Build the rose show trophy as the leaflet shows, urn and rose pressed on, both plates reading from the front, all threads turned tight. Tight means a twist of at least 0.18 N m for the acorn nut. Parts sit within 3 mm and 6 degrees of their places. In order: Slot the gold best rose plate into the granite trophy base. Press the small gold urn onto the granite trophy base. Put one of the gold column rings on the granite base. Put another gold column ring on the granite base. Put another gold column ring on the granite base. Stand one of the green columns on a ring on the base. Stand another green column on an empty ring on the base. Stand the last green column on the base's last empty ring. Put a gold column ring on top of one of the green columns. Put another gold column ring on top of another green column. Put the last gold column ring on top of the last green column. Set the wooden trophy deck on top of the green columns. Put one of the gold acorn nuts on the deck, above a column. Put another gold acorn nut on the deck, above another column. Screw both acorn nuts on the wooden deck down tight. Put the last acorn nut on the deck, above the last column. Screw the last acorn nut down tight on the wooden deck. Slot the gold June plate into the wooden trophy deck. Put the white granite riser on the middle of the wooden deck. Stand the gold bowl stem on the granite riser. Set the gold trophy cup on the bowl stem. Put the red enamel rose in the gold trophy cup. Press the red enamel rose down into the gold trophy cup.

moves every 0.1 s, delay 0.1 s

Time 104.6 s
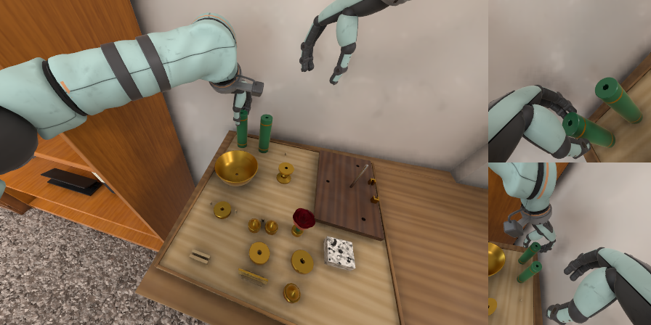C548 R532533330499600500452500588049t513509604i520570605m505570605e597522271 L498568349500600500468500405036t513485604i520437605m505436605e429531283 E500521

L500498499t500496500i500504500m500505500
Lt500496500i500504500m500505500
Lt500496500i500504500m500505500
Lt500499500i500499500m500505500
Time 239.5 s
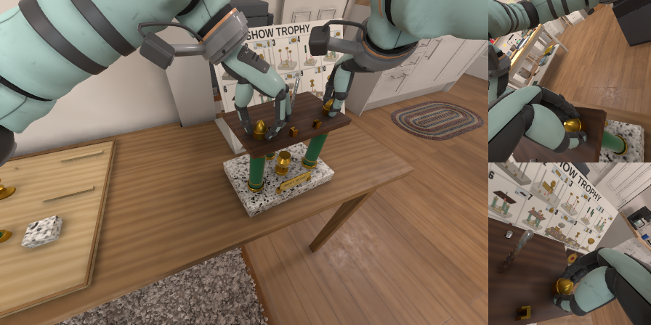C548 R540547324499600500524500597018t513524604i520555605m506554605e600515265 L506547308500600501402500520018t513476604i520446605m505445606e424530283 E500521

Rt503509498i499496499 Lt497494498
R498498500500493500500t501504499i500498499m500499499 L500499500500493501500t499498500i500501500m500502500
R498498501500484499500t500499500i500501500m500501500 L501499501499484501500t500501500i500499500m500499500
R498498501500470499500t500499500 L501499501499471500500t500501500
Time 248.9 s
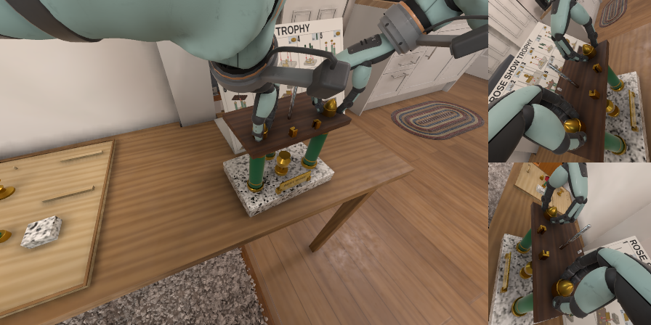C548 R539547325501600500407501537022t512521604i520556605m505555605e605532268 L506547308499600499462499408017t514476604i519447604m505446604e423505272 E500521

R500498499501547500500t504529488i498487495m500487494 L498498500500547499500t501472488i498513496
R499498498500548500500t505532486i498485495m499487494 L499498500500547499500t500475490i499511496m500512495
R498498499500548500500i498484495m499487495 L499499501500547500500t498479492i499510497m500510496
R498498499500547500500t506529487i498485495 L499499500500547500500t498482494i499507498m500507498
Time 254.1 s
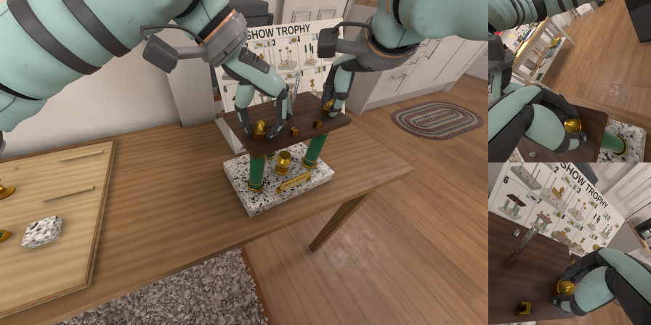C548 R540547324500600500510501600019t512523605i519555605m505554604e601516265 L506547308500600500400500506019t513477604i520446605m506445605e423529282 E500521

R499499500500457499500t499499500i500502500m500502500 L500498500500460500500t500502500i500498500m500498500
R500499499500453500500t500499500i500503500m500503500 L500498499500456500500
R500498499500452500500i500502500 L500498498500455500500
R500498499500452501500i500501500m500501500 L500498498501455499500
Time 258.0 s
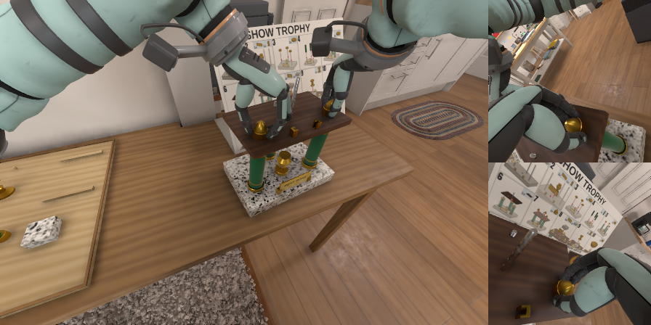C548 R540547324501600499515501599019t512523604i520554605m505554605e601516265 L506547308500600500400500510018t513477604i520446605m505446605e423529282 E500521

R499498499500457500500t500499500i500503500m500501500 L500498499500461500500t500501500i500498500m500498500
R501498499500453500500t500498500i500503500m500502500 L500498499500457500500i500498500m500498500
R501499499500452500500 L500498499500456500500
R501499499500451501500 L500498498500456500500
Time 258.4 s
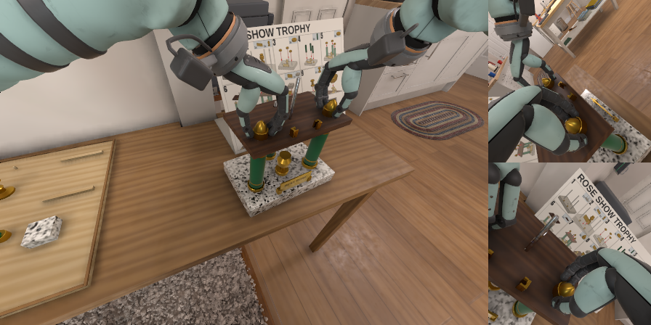C548 R539547324501600499457501590024t513520605i520557605m505556605e608525263 L506547308499600500410499457023t512479605i521444605m505444605e417520278 E500521

R500499500500451501500m500502500 L499498499500456500500
R500499500500452500500t500501500m500501500 L499498499500456500500t501500500
R500499499500455500500t500501500 L499498499501458500500
R499499498500472500500 L500498498501474500500
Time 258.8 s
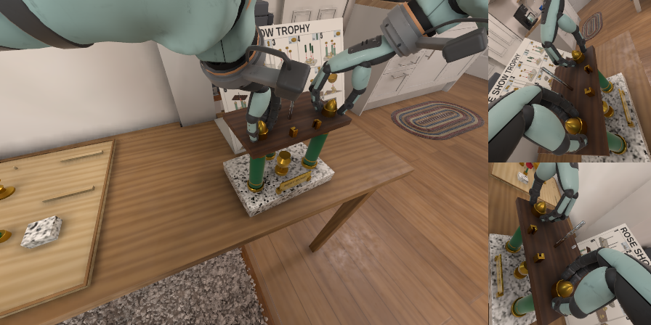C548 R539547325501600500407500537026t512520605i520558605m505558605e605532268 L506547308500600499457499410024t512480605i521443605m505443605e422506272 E500521

R499499499500491500500 L500498498
R498498499
L499498499500500500500
hold
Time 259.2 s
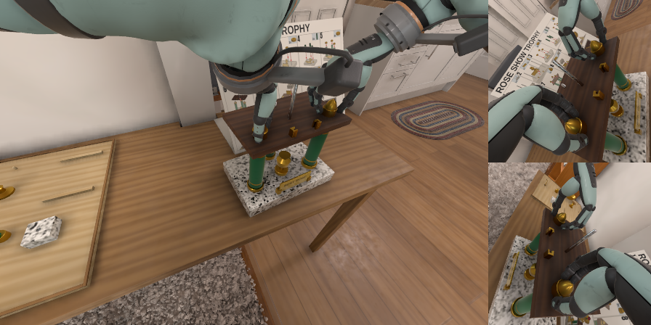C548 R539547325500600500401500513025t512520605i520558605m505558605e602534271 L506547308500600500479500402024t513480605i521443605m505443605e427501270 E500521

hold
R500498498500508500500i500496501m500496500 L500499498500507500500t500498500i499501501m500501501
R500498498500519500500 L499499498500517500500t500490498i499503500m500503499e489512505
R500499499500532499500t500504499i499499500m500498499 L499498498500528500500t502477493i498510498m500509497
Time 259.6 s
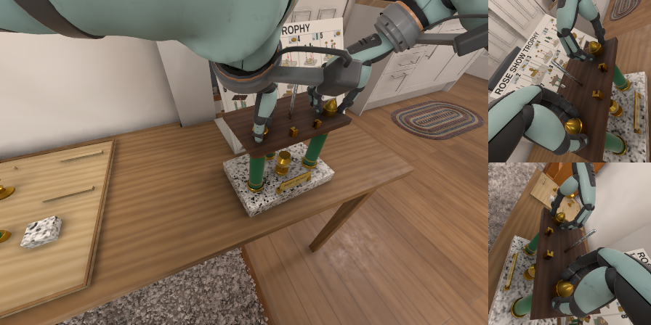C548 R539547324500600500402500518025t512520605i520557605m505558606e602533270 L506547308500600499475500403024t513479605i521443605m505443605e426502271 E500521

R499498499500543499500t501516496i499495498m500494497 L499498499500538500500t503468486i498515495m499515494
R499498499500548500500t502523493i498491497m499491496 L498498500500543500500t502472487i498512495m499514494
R499498499501549501500t504525491i499489496m499489496 L499498500500543499500t501474489i499511496m499513495
R499498499501549500500t505525491 L499498500500543499500t499477491i499509497m500511496
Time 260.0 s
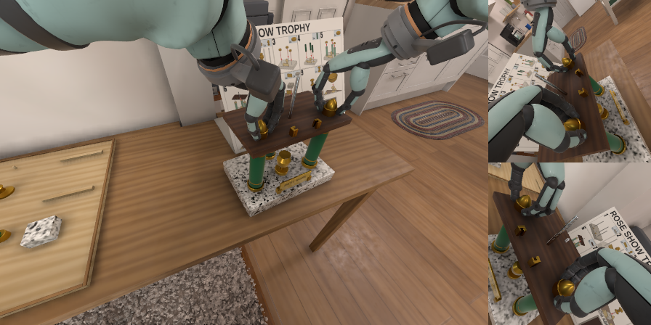C548 R540547324501600499429501571019t511523604i520555605m505554604e608528264 L506547307499600500429499430015t515474604i520447605m505445604e418512274 E500521

R499497499500549500500t505523492 L499498500500544499500t498480493i499508498m501509497
R499497499501549500500t504521493i498491497m500492497 L499499501500544500500t497484494i499506498m501507497
R499497500501545500500t504519494i498493498m500493497 L500499500500540500500t496487496i499504499m500505498
R499497500501528500500t504516495i499494498m500494498 L500499500499525499500t495490497i499503499m500504498
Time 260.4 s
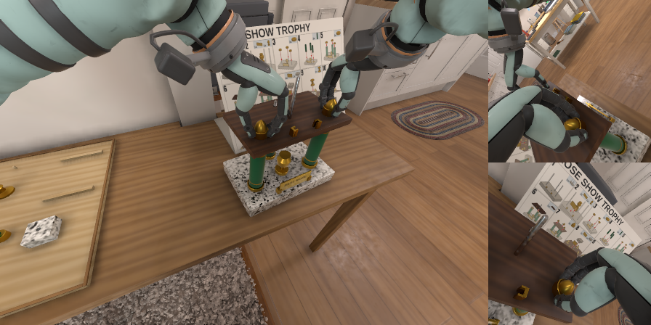C548 R540547324500600499497501600017t511524604i520554605m505554604e604519264 L506547307499600501401499489016t516475604i520447605m505446605e419525280 E500521

R499497500501510499500t504514496i499495499m500495498 Lt495492498i500502500m500503499
Rt503512497i499496499m500496499 Lt495492498i500501500
Rt503511497m500497499 Lt495491497i500502499m500504499
Rt503510497i499497499 L500499499t496490497
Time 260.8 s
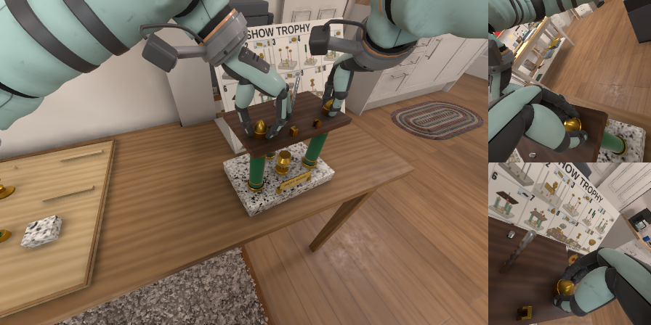C548 R540547324500600500522500598018t512524604i520555605m505554605e600515266 L506547308500600500401500511018t515476604i520446605m505445605e423528282 E500521

Lt496490497
L500499500
Ri500497499
Rt502509498 Lt497492498m500504499
R499498500500493500500t501504500i500499500m500499500 L500499500500494500500t499497499i500501500m500502499
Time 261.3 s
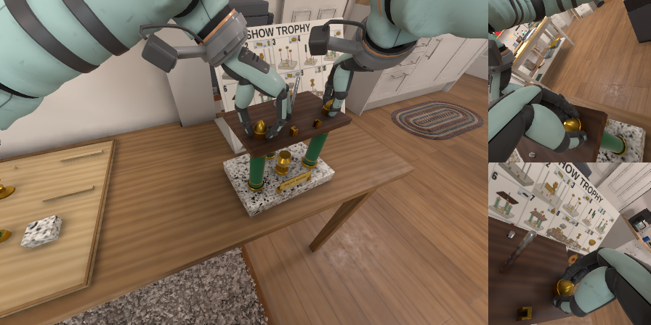C548 R540547324500600500522500598019t512523604i519555605m505554605e600515266 L506547307500600500401500511017t514476604i520446605m505445605e422528282 E500521

R499498500500484500500t500499500i499500500m500501500 L500499501500486500500t500501500i500499500m500499500
R499498500499471500500t500499500i500501500 L501499501500475501500t500501500m500499500
R499499499499459500500t500498500i500502500m500502500 L500498500500464501500t500501500i500498500m500498500
R500499499500453500500i500502500 L500498499500458500500t500501500
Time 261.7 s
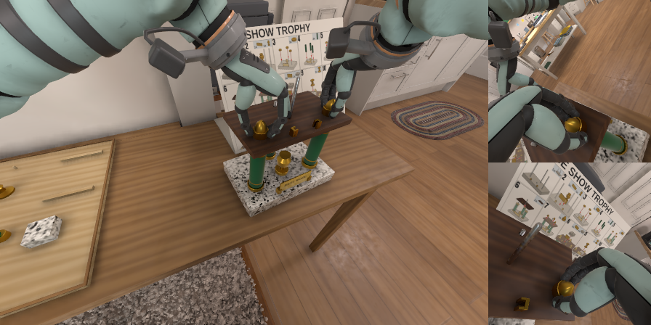C548 R539547324500600499497501600022t512521605i519555605m505555605e604519264 L506547308499600500401499489021t514478605i521445605m505444605e420525280 E500521

R501498499501451500500i500501500m500501500 L500498498501457500500i500499500
R501498499500452500500t500500499 L500498498501457500500i499500500
R500499499500452500500 L500498498500457500500i500501500
R500499499500451501500m500501500 L499498499500457500500i499500500
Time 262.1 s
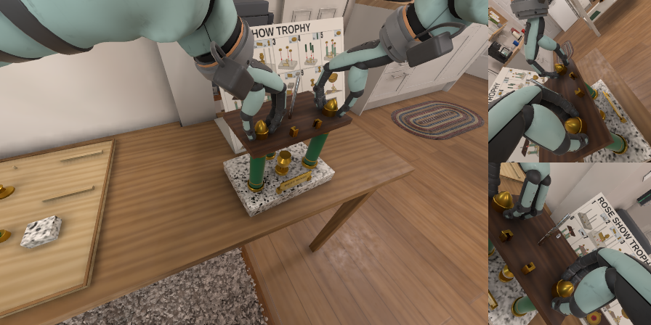C548 R539547324501600500431501572025t512520605i519557605m505557605e608528264 L506547308499600500428499430024t514480605i520444605m505442605e418513275 E500521

R499499499499453501500i500501500 L499497499501458500500i500499500
R499498499500469500500 L500497498501472500500
R499498499500488500500t500500501m501501500 Lt500499500
Ri501501500
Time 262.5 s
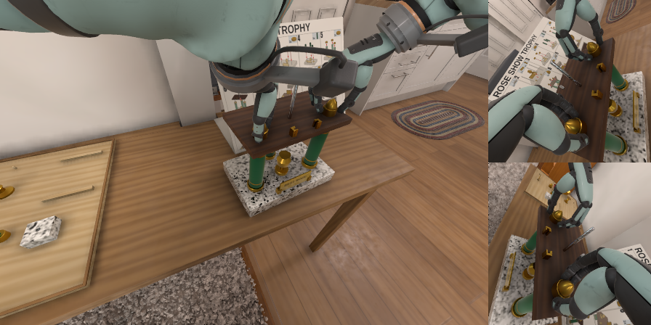C548 R539547324500600500401500517025t512520604i519558605m505557605e602533270 L506547308500600500477500403024t514480605i520443605m505442605e427500270 E500521

L499499499500500500500
Rt501502500i501500500m500498500 Lt499498500i500500501m500501500
R499499499501506499500t501505500i500496500m500496500 L499498499500506500500t499497500i500499501
R499499499501515499500 L499498499500515500500t500487497i499504499m500506498
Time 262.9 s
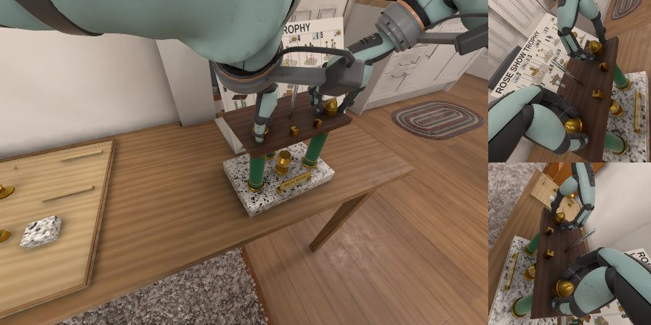C548 R539547324500600500401500515026t512520605i520558605m505558605e602533271 L506547308500600500478500402024t514479605i520443605m505442605e427500270 E500521

R499498499500529500500t500502500i499500500m500499500 L498499499500527500500t502475491i499511497m499511496
R499498499500541500500t501510497i499498499m500497498 L498499499500538500500t502470487i498514495m499513494
R499498499500546500500t502517495i499495498m500493497 L498499500500543499500t501476490i499508497m500510496
R499498499500547500500t502519494i499492498m499492497 L498499500500545499500t500477491i499510497m500511496
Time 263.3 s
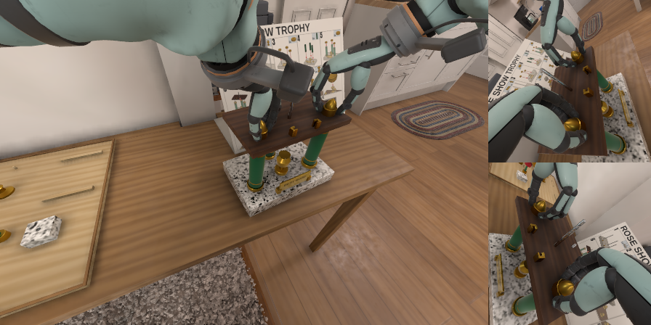C548 R539547325501600500416501554021t512522605i520556605m505555605e607531266 L506547307499600500443499418017t515475604i520446605m505445604e420508273 E500521

R498498499500547500500t504520493i499491498m499492497 L499499501500545500500t499478492i499509497
R498498499501547500500i499492498 L499499501499545500500t498479492m500510496
R498498499501548500500m500493497 L499499501499545499500t498481493i499506498m500508497
R498497499500547500500t506518494m500493498 L499499500500544499500t497484495i499505499m500507498
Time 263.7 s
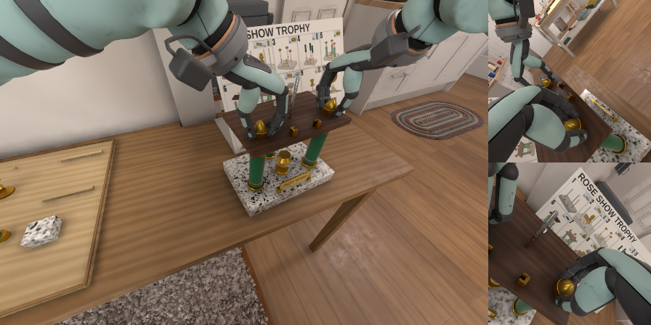C548 R540547325501600499473501596017t510525604i520555605m505553604e607522263 L506547308499600500404499473016t516475604i520446604m505446604e418522279 E500521

R498497500500531500500t506517495i499493498m500494498 L500499500500530499500t497486496i499504499m500506498
R498497500501512499500t506515495i499494498m500495498 L500499500500512499500t497488496
Rt506514496i500496499m500496499 Lt496488496i500503499m500505498
Rt506511497i500497499m500497499
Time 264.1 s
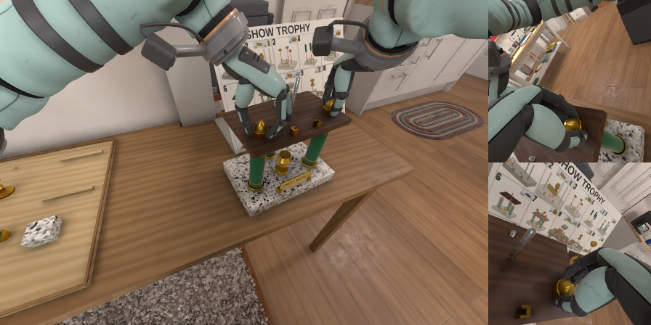C548 R540547324500600500520500598017t510524604i520554605m505552604e600515265 L506547308500600500401500517017t516476604i520446605m505445605e423528282 E500521

R499499499500500500500m500498499 L499499499t496486496i500504499m500506498
Li499504499
Ri499496499
Lt498486496
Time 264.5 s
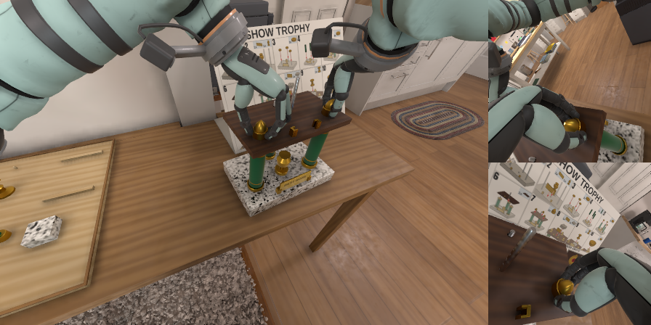C548 R540547324500600501520500598018t511524604i520555605m505553605e600515265 L506547307500600501401500517017t514476604i520446605m506445605e423529282 E500521

R499498500t505510498 Lt499487496
R498498500499494499500t502505499i500498500m500499500 L500499501500495500500t499494499i500502500m500503499
R498498500499486499500t499500500i501500500m500501500 L501499501499488500500t500501500i501500500m500500501
R498498500499473500500t500499500i500501500 L500499501499477500500i500499500m500499500
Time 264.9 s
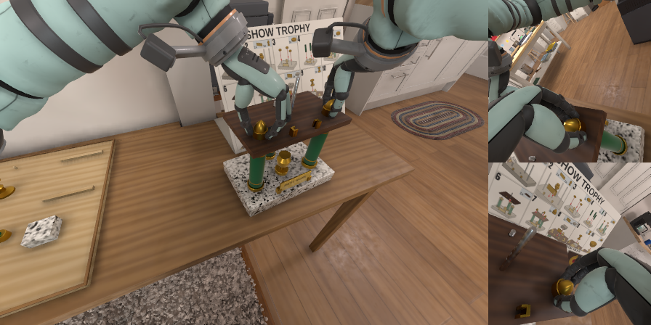C548 R540547324500600500517500599018t511523604i520555605m505553605e601516265 L506547308500600500401500514018t514476604i520446605m506445605e423528282 E500521

R498498500499460500500t500499500i500502500m500502500 L500499501500464501500t500501500i500498500m500498500
R499498499500454500500t500499500 L500498499500457500500
R500498498500452500500i500501500m500501500 L499497498501456500500
R501499499500451500500t499501499i500499500 L499498498500457500500m500499500
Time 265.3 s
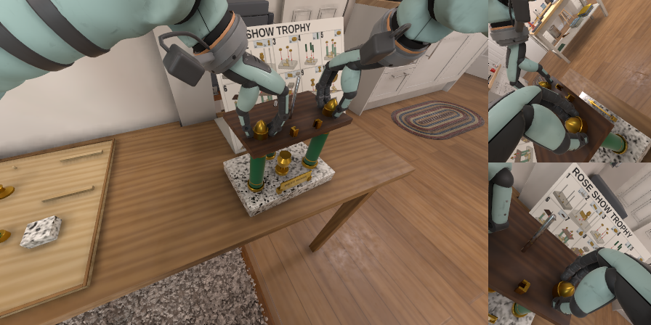C548 R539547324501600500464501593024t512520605i520557605m505555605e607524263 L506547308499600499406499465022t514479605i520444605m506443605e418521278 E500521

R500499500499451501500 L500498499500457499500
R500499500499451501500 L500498499500456500500t500500499
R499499499500452500500 L500498499500456500500
R499499498500465500500t500501500 L500498499501467500500
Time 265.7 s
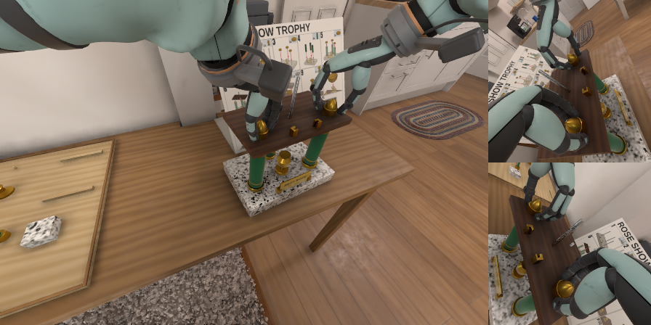C548 R539547324501600500410501543023t511520604i520556605m505556605e606532267 L506547308500600499449499414023t514479605i520444605m506442605e421507272 E500521

R499498499500484500500t501500500i500501500m500501500 L499498498501485500500
R499498499m500502500 L499498498t501498500
Lt501498500
Rt501500500m501500500 Lt499500500i500499500
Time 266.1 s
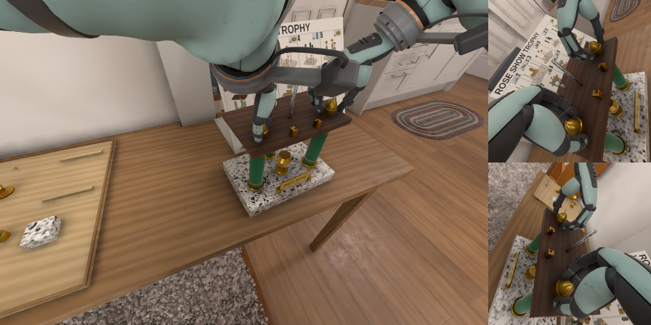C548 R539547324500600500401500512024t511521604i520557605m505557605e601533271 L506547308500600500477500403024t513480604i520444605m506442605e426500270 E500521

R499498499500505500500t501502500i500499500 L500498499500505500500
R499498498500514500500t502509498i499496499m500496499 L500498499500511500500t500490498i499504499m499505498
R500499498500527500500t501502500i500498500m500498500 L499499498500521500500t502477493i498511497m499511496
R499499499500539500500t501507499i500498500m500498500 L499499498500532500500t504466486i498516495m499516493
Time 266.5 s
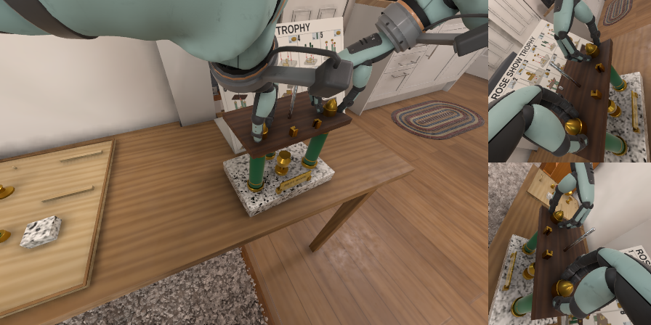C548 R539547324500600500402500522022t512522604i520556605m505556605e603533270 L506547308500600500469500405023t513480604i520444605m506443605e425502270 E500521

R499498499500546500500t503519494i499491498m500492497 L499499499500538500500t503468485i498515495
R499498499500549500500t505532486i498485495m499486494 L499499500500540500500t503468485i498516494m500516493
R499498499500549500500t506532486m499487494 L499498500500540500500t502470486i498514495m500515494
R498497499501549500500t506530488i498485495m500487495 L499499500500540499500t502473489i498513496m500513495
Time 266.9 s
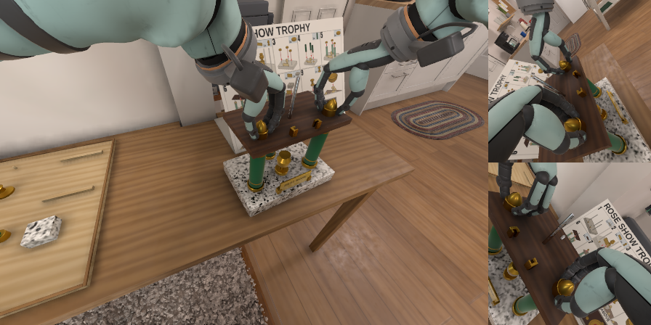C548 R540547324501600499437501578017t511524604i520554605m505553604e608527264 L506547308499600500424499435016t514476604i520447604m505446604e417514275 E500521

R498497499501549500500t506526490i498487496m500489496 L499499500499540499500t501477491i498510497m499511496
R498498499501549500500t506523491i498489496m500491496 L499499500499539500500t500481494i498508498m499508497
R498497500501536499500t506517494i498492497m499493497 L500499499500529500500t499486496i498506498m499506498
R499497500501516499500t506512496i498494498m500496498 L500499499500513500500t498490497i498505498m500505498
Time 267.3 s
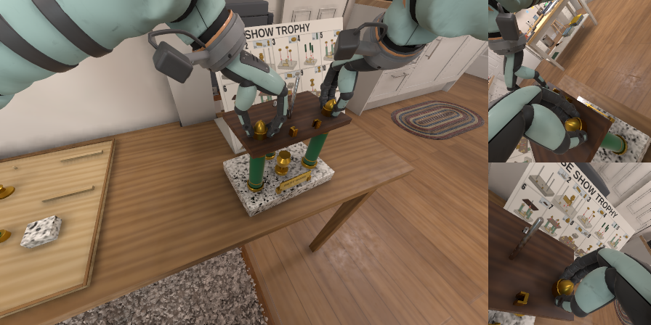C548 R540547324499600499508501600017t510525604i521554605m505553605e602517265 L506547308500600500400500490017t515476604i521447605m505446605e419525280 E500521

Rt506510498i499497499m500498499 Lt498492498i498503499m501503499
Rt505508498 Lt497493498
Lt498489497i499505499m500504499
R498498500500495499500t501505499i500498500m500499500 L499499500500496500500t499494498i500503499m500502499
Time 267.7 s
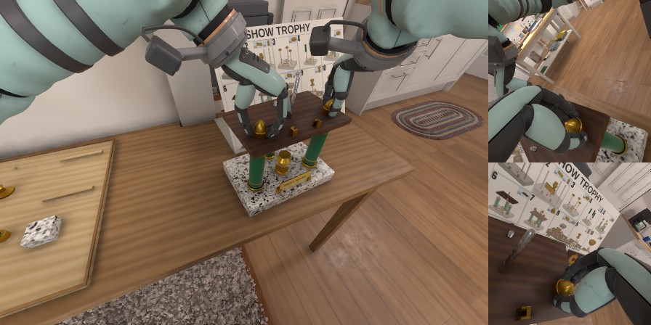C548 R540547324500600500522500598019t512523604i520554605m505553604e600515265 L506547308500600500400500502019t514477604i520446605m505446605e421527281 E500521

R498498500499487499500t499500500i500499500m500501500 L499499500500490500500t501500500i501500500m499500500
R498498499499474500500t500499500i500501500 L500499500500480500500t501501500i500499500m500499500
R499499499500461500500t500499500i500502500m500502500 L500499500500469500500t501501500i500498500m500498500
R500499499500455500500t500499500i500503500m500502500 L500498498501464500500t500501500
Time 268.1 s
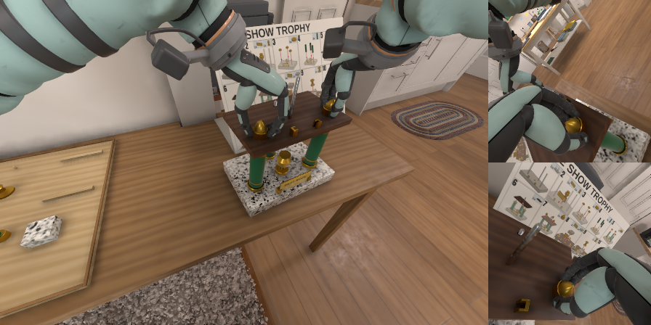C548 R539547324500600499500501600021t511521604i520555605m505555605e603518264 L506547308499600500401499484021t514479604i521445605m505445605e419525280 E500521

R500498498500453500500i500502500 L500498497501462500500
R500498499500452500500 L499498498500462499500e503472489
R500499500500453501500 L499498499500462499500m500499500
R500499500499453501500 L499498499500462500500
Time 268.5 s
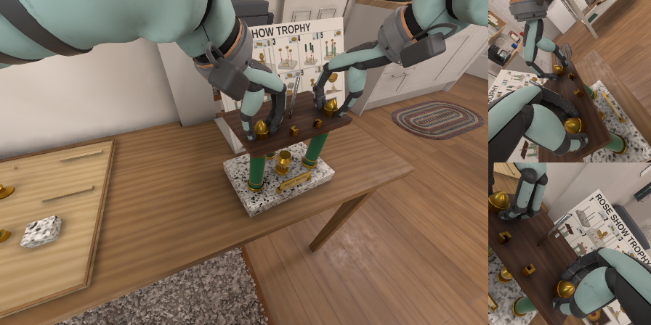C548 R539547324501600500434501575024t512520604i520557605m505557605e608528264 L506547308500600500426500433023t514479604i521443605m505443605e417513275 E500521

R500499499499453500500t501500500m500501500 L500498499500463500500t499500500i500499500
R499499499500465500500 L500498499500472500500
R498498499501485500500
Ri500501500
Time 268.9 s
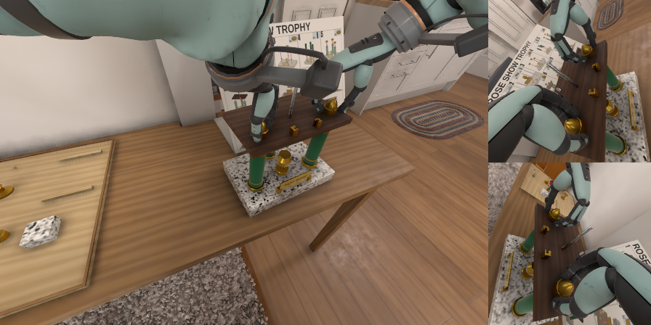C548 R539547324500600500402500520025t512520604i520557605m505557605e603533270 L506547308500600499469500405024t514480604i521443605m505443605e425501270 E500521

R499498498 L499498498501500500500
L499498499
R500499499500500500500
R499499499
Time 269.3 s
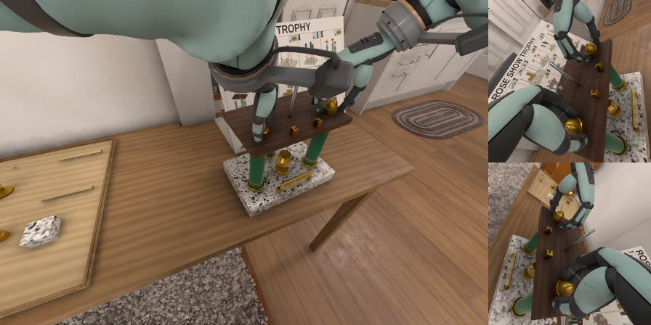C548 R539547324500600501402500518026t512520604i520558605m505558605e603533270 L506547308500600500471500404025t514480604i521442605m505443605e425501270 E500521

R499498499500501500500t500504500i500497500m501498500 L499499499500501500500t499497500i499503500m501502500
R499498498500508500500t501505499i500498500m500499500 L499499498499507500500t500495499i499502500m500501500
R499499498500518499500t502516496i499493498m500494498 L499499498499515500500t501484496i499507499m500506498
R499498499499531499500t503527489i498488496m499488495 L499498499500525500500t502472489i498512496m499512495
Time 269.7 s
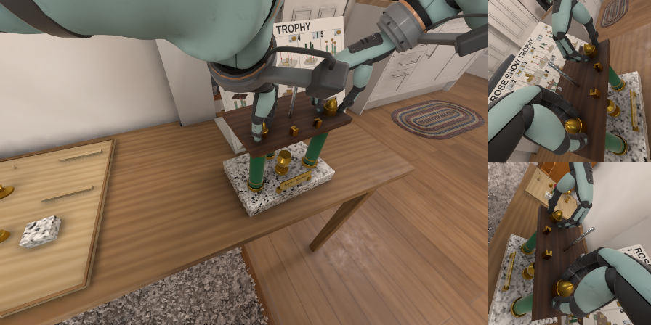C548 R539547324500600500403500523023t512521604i520556605m505556605e603533269 L506547307500600500466500406022t513479604i520444605m505444605e424502270 E500521

R499498499500542500500t505532486i498486495m499486494 L499498499500534500500t503469486i498514495m499514494
R498498499501546500500 L498498500500537500500t502471487i498512495m500512494
R498497499501546501500i498485495 L498498500500538499500t502472488i499513496m500513495
R498497499500545501500t505528488i499486496m501489496 L499498501500538499500t501474489i499512496m500512495
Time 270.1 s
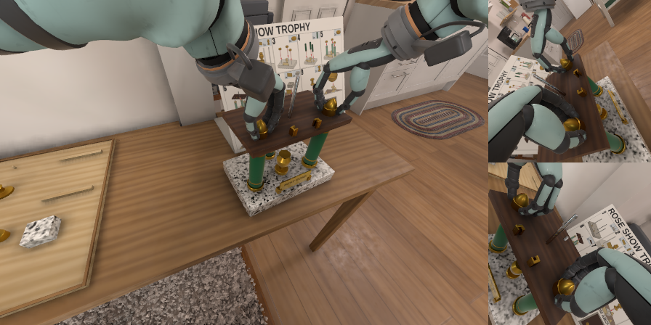C548 R540547324501600499431501573017t511525604i519555604m504553604e608528264 L506547307499600499427499431016t515475604i519447604m504446604e418512274 E500521

R498497499500546500500t504525490i499488496m501491496 L499498501500538499500t500477491i499510497m500511496
R498498500500546500500t504522492i499490497m501492497 L499498500500538499500t499480493i499507497m500508497
R498497500501542500500t504518494i498493497m500494497 L499498500500535499500t498484495i499506498m501506498
R499497500501525499500t505515496i499495499m500495499 L500498500500521499500t497487496i499504498m500505498
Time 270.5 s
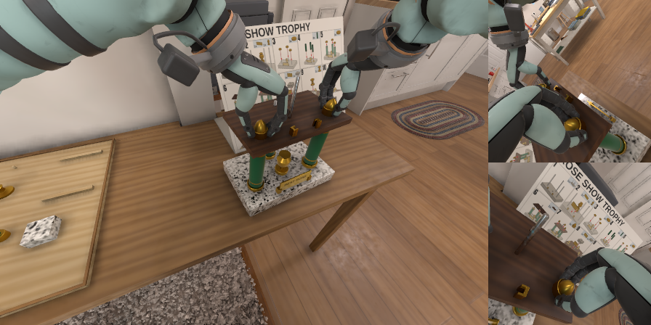C548 R540547324499600499495501600017t510524604i520554605m505554604e604519264 L506547307499600500402499482016t515475604i520447605m505446604e418524279 E500521

Rt505513497i499496499m500497499 Lt497489497i499504499m500504499
Rt505512497 Lt497490497i499503499
Rt504511497i499497499m500498499 Lt497488496i499504499
R500499499500500500500t504510497 L499499499t497486496i499505499m500505498
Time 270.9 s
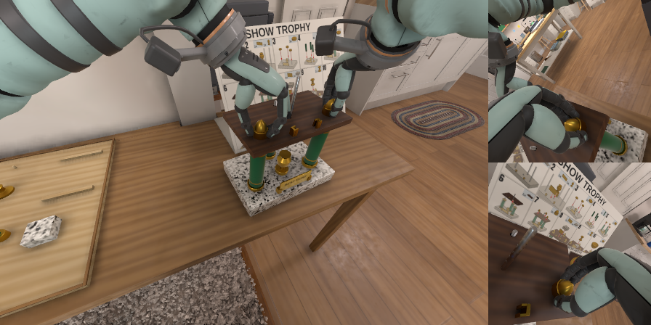C548 R540547324500600500517500599019t511523604i520554605m506554605e601516265 L506547307500600500400500501018t515476604i520446605m505445605e421526281 E500521

Ri500497499
hold
R499498500
R499499499500500500500
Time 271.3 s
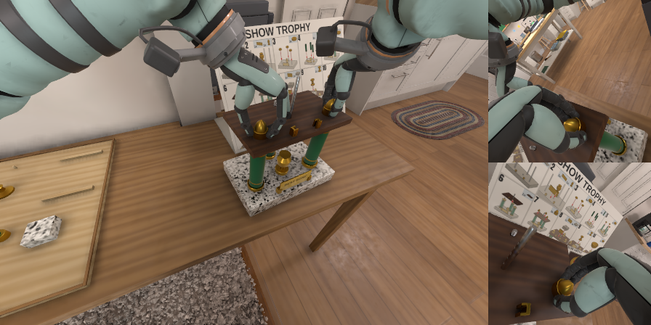C548 R540547324499600500517500599019t512523604i520555605m506554605e601516265 L506547307500600500400500501017t514476604i520446605m505445605e420526281 E500521

hold
hold
hold
R499498500499484499500t503508498 L500499500500487501500t498488497
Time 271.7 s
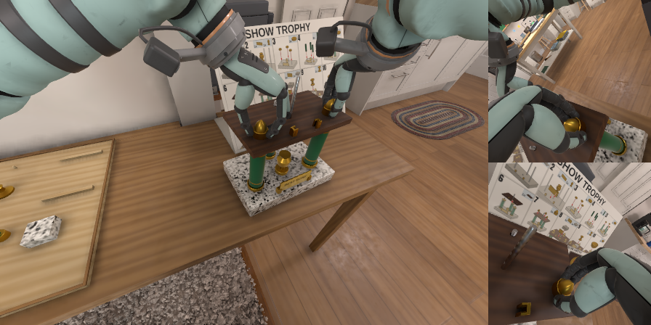C548 R540547324499600500517500599019t512523604i520555605m506554605e601516265 L506547307500600500400500501017t514476604i520446605m505445605e420526281 E500521

R498498500499468499500t501504500i500498500m500499500 L500499501500474501500t499495499i500502500m500503499
R498498500500457499500t499500500i500501500m500501500 L500498501501464500500t501500500i500499500m499500500
R498498500500450500500t499499500i500501500m500501500 L500499500501458500500t501501500m500499500
R500498499500448500500t499499500i500502500m500501500 L500499499500456500500t501501500i500498500m500498500
